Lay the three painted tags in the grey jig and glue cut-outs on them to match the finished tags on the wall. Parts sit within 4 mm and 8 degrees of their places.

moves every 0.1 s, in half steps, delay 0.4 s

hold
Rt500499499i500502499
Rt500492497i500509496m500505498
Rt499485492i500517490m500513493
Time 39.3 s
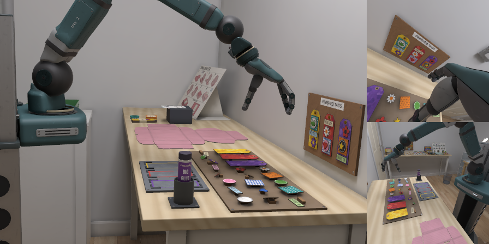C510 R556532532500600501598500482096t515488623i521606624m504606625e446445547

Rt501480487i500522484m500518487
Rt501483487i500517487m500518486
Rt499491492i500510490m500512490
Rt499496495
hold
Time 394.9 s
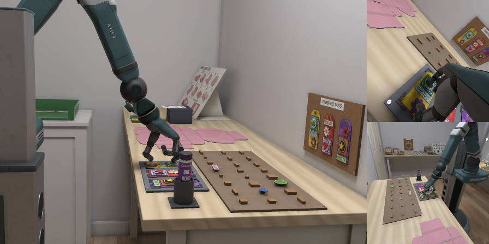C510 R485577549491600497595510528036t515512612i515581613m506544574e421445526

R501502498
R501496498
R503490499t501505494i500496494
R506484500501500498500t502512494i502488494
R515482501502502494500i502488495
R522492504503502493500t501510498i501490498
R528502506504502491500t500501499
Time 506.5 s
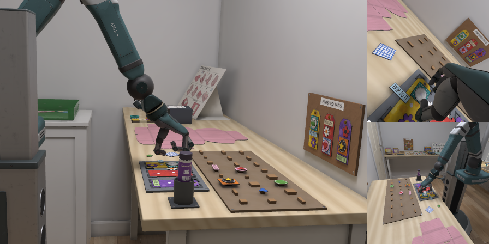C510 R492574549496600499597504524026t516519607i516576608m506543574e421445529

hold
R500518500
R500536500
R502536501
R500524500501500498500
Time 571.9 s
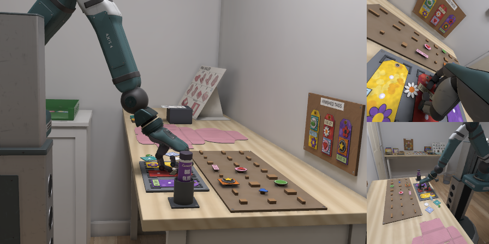C510 R494581530501600504597500476004t518533606i518560608m506544567e424451538

R498480572500482500500
R500492592500478500500
R498500602500476500500
R497504606502476501500
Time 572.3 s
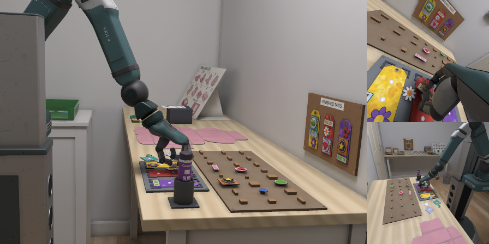C510 R494575531501600504598500478004t518533606i518560608m506544566e420447540

R498504608502476501500
R497502604502476501500
R496502595500478500500
R497502576502484501500
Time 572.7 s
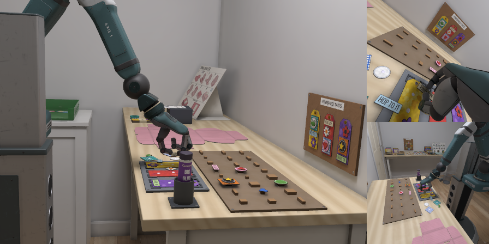C510 R494573549501600503600500493004t518533606i518560608m506544566e418445547

R498502555502490501500
R499500530
R500500513501498498500
hold
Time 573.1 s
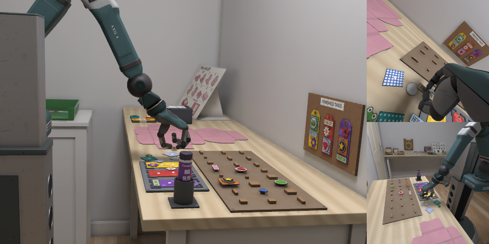C510 R493574570500600503599500511004t518533606i518560608m506544566e418446555

hold
B499500500
B492500500
B480500500
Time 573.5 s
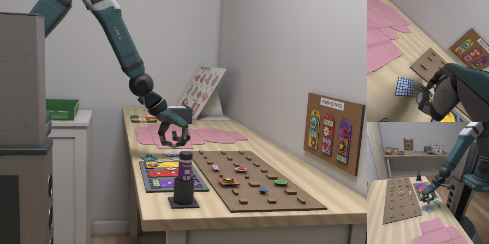C510 R493574577500600504599500516004t518533606i518560608m506544566e419447557

B466500500
B454500500
B446500500
B441500500
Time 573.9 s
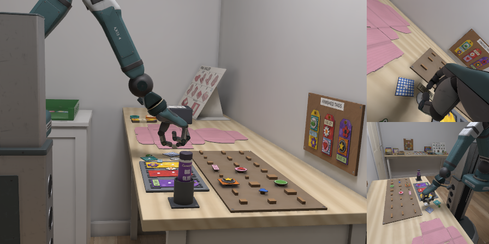C510 R493574577500600504599500516004t518533606i518560608m506544566e419447556

B440500500
B443500499
B449500499
B459500500
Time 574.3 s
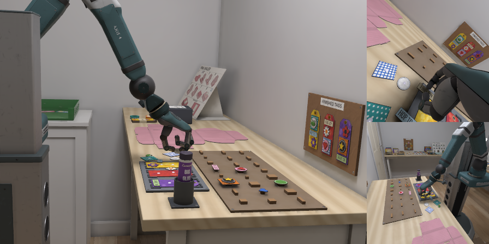C510 R496574558500600504599500516004t518533606i518560608m506544566e422447538

B471500500
B485500500
hold
hold
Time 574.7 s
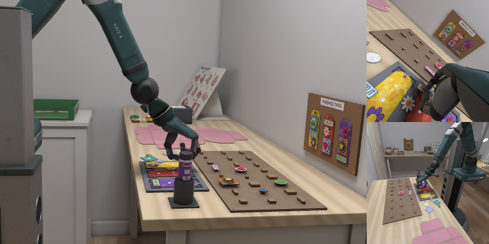C510 R500574533500600504599500515004t518533606i518560608m506544566e426447513

hold
hold
hold
hold
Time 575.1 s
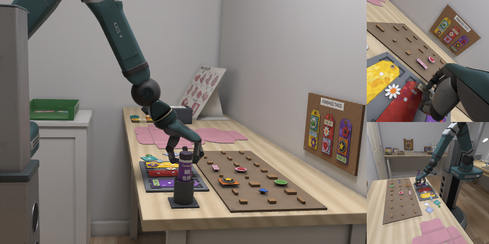C510 R501574525500600504599500516004t518533606i518560608m506544566e427447505

R498504512500498500500
R497510520500496500500
R497518520500496500500
R496522516500496500500
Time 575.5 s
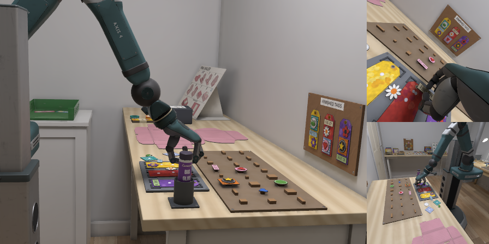C510 R501574526500600504599500516004t518533606i518560608m506544566e427447506

R499520508
R499518504
R499512502
R500508500t499501499
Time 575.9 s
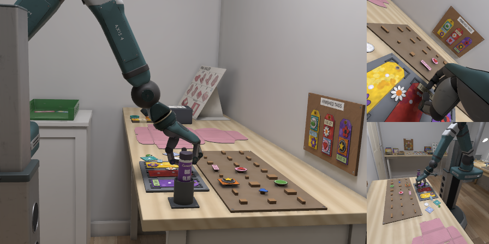C510 R501576529499600504598500518004t518533606i518560608m506544566e429448507

Ri500499500
R500502500t500499500i500501500
Rt501496501i500503500
Rt500494500i499505499
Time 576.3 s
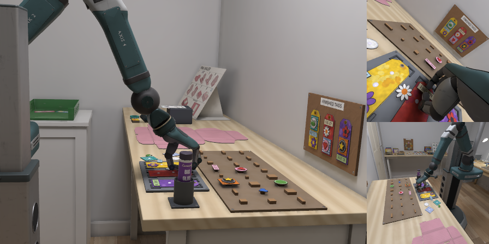C510 R500580530499600504598500519004t518533606i518560608m506544566e431450508

Rt500496500i499505500m500500503
Rm500500505
Rm500500506
Ri500501500m500500505
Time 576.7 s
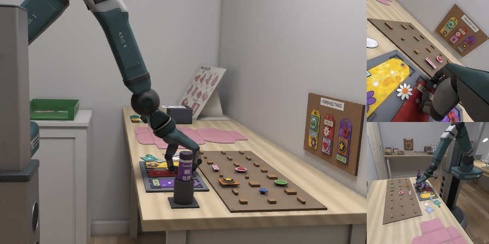C510 R500581530500600504598500519006t518532606i518561608m506544566e432451508

hold
hold
R500492500
R499484502t499494500i499506500
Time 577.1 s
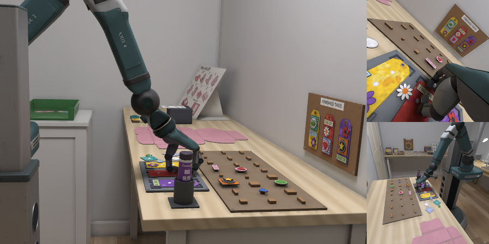C510 R500580530500600504598500519012t518528606i517565608m506544571e432451508

R493482506499498502500t499492500i499508500
R484482513496494505500t499493500
R474488522493488508500
R467498526492484510500
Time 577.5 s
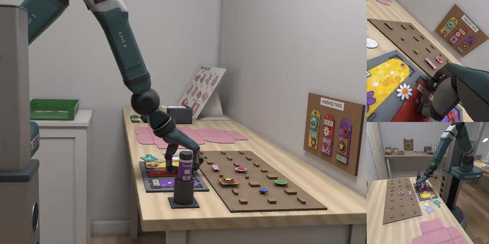C510 R500580530500600504598500519012t518528606i517566608m506544574e431450508

R472508524493486508500
R481514516496492505500
R490516509499496504500
R496514505
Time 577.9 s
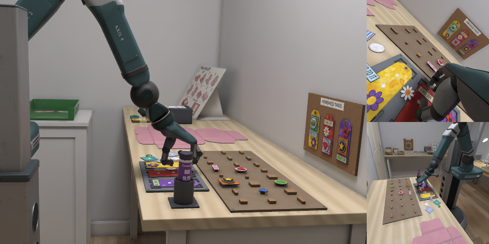C510 R497576532496600501597504524024t517520606i516574608m506544574e427448509

R499510502
R500508500
hold
hold
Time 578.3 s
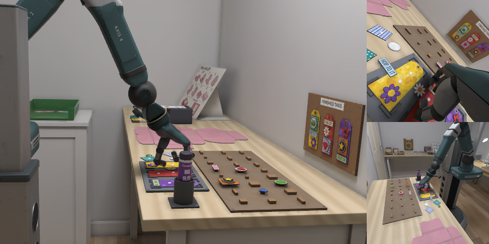C510 R492579536492600497595509530024t517519606i516574608m506544574e428448511

hold
hold
hold
hold
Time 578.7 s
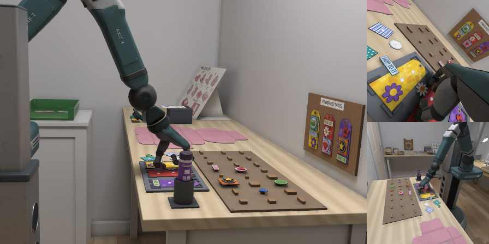C510 R492581536492600497595509530024t517519606i516574608m506544574e429449511

R501500498
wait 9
R499500497
hold
hold
hold
hold
hold
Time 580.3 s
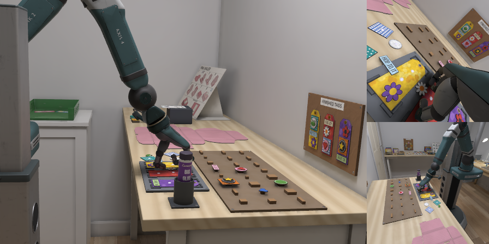C510 R492581535492600497595509530024t517519606i516574608m506544574e429449511

hold
R501500498
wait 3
R499500502
R499498504
R499494504
R499492502
R500494500
hold
hold
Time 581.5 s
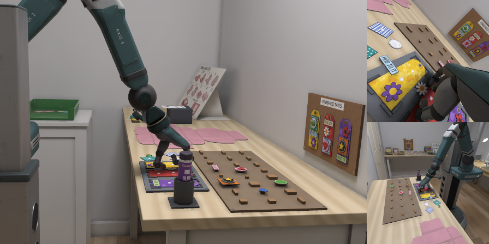C510 R492581535492600497595509530024t517519606i516574608m506544574e429449511

R500492500
R500482500t500499500i500501500
R500468496500502500500
R501456485501504498500
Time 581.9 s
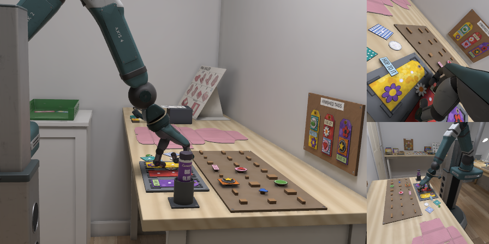C510 R492579536492600497595509530024t517519606i516574608m506544574e428448511

R506448462501508498500
R509444437501514498500
R509448420501520496500
R510452412501522496500
